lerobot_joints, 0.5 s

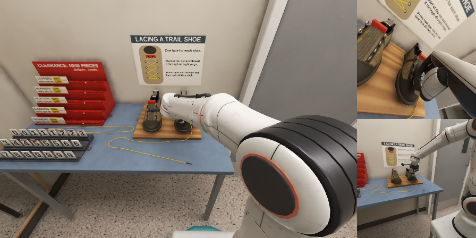R joints -25 4 113 -74 43 68, 658 140 78, 23 -15 -96, 94 -21 26, 0, tips 24 58 155, 26 75 157, 9 64 89, -15 61 79, -31 59 72. Torso joints 309. Base. Camera 27 158 587, 78 1 -63, 2 -100 0
{"j1.pos": -24.5, "j2.pos": 4.2, "j3.pos": 113.0, "j4.pos": -73.9, "j5.pos": 43.4, "j6.pos": 68.4, "grip.pos": 0, "thumb_x.pos": 23.8, "thumb_y.pos": 57.7, "thumb_z.pos": 154.7, "index_x.pos": 26.4, "index_y.pos": 74.9, "index_z.pos": 156.6, "middle_x.pos": 9.5, "middle_y.pos": 63.7, "middle_z.pos": 88.6, "ring_x.pos": -14.7, "ring_y.pos": 61.1, "ring_z.pos": 79.4, "little_x.pos": -31.4, "little_y.pos": 59.5, "little_z.pos": 72.2, "t1.pos": 309.5, "forward.pos": 0.0, "left.pos": 0.0, "turn_left.pos": 0.0}

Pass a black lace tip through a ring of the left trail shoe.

{"j1.pos": -25.5, "j2.pos": 4.9, "j3.pos": 112.2, "j4.pos": -74.2, "j5.pos": 44.3, "j6.pos": 68.7, "grip.pos": 0, "thumb_x.pos": 27.0, "thumb_y.pos": 76.2, "thumb_z.pos": 143.8, "index_x.pos": 30.4, "index_y.pos": 57.5, "index_z.pos": 145.2, "middle_x.pos": 9.5, "middle_y.pos": 63.7, "middle_z.pos": 88.6, "ring_x.pos": -15.1, "ring_y.pos": 61.6, "ring_z.pos": 79.0, "little_x.pos": -30.8, "little_y.pos": 59.4, "little_z.pos": 72.3, "t1.pos": 309.5, "forward.pos": 0.0, "left.pos": -0.1, "turn_left.pos": 0.0}
